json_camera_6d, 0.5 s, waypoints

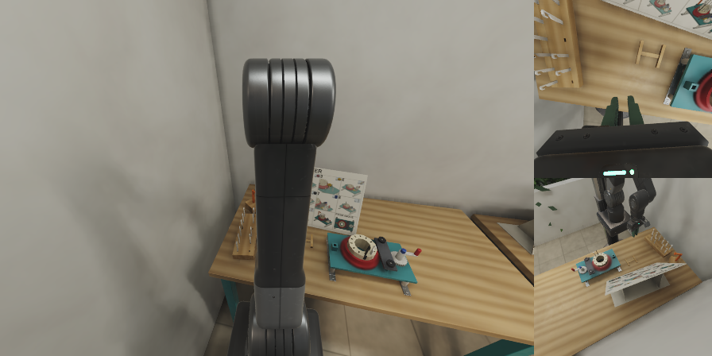R 87 195 703, 1 82 57, 100 -5 5, 16. Base. Camera 1562, 0 -82 -57
{"arm": {"position": [0.087, 0.195, 0.703], "rotation": [-0.072, -0.565, 0.822, 0.997, -0.047, 0.054], "gripper": 0.016}, "base": [0.000, 0.000, 0.000]}

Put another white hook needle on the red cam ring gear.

{"arm": {"position": [-0.074, 0.226, 0.770], "rotation": [0.045, -0.572, 0.819, 0.999, 0.026, -0.037], "gripper": 0.016}, "base": [0.000, 0.000, 0.000]}
